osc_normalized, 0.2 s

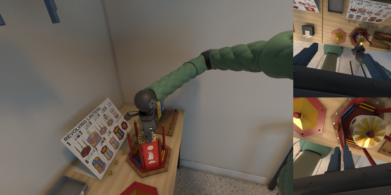R 564 -256 232, 0 0 -100, 58 -81 0, 8. L 737 -65 746, 0 0 -100, 0 -100 0, 110. Base. Camera 350 162 710, 39 -79 -48, -92 -39 -9

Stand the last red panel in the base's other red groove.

[0.070, -0.131, 0.031, 0.004, -0.005, 0.152, 0.48, 0.000, 0.000, 0.000, 0.000, 0.000, 0.000, -1.00, 0.000, 0.000, 0.000]
